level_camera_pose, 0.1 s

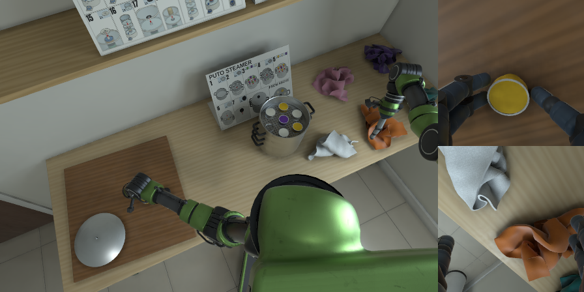R 613 950 563, 1 100 7, 21 -7 97, 126, tips 0 -75 146, 12 74 147, -12 74 147. L -377 1098 273, 8 100 -2, -98 8 18, 45, tips 0 31 145, 12 -30 146, -12 -30 146. Base. Camera 1131, -4 90 43, 100 5 0
R653738391501600507521493597126t500500500i500500500m500500500 L406774318508600498402508518045t500500500i500500500m500500500 B500500500

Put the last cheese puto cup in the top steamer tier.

L406774318508600498402508518036t500496500i500505500m500505500
